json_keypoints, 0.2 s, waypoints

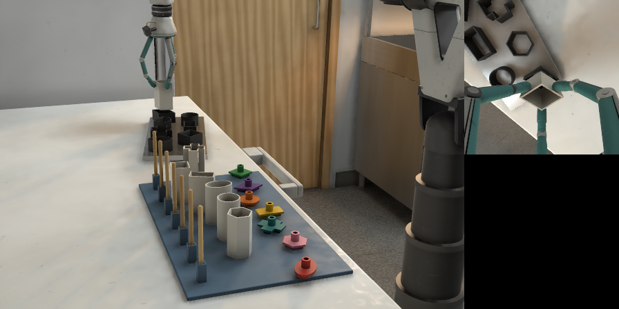R 457 -750 994, 2 -2 -100, 24 -97 2, 38, tips 0 -25 199, 22 13 200, -23 13 199. Base. Camera 903 1022 1425, -33 -88 -34, -94 35 0
{"arm": {"points": [455.1, -747.8, 1114.5, 450.1, -721.5, 993.9, 463.9, -778.2, 995.1], "thumb": [0.0, -25.1, 198.9], "index": [21.7, 13.2, 199.7], "middle": [-22.6, 13.4, 199.3]}, "base": [0.0, 0.0, 0.000]}

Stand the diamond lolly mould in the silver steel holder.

{"arm": {"points": [455.0, -747.4, 1090.9, 452.6, -728.7, 970.4, 462.7, -770.8, 971.5], "thumb": [0.0, -19.0, 197.2], "index": [13.2, 9.8, 197.7], "middle": [-12.2, 6.9, 196.3]}, "base": [0.0, -0.3, 0.000]}
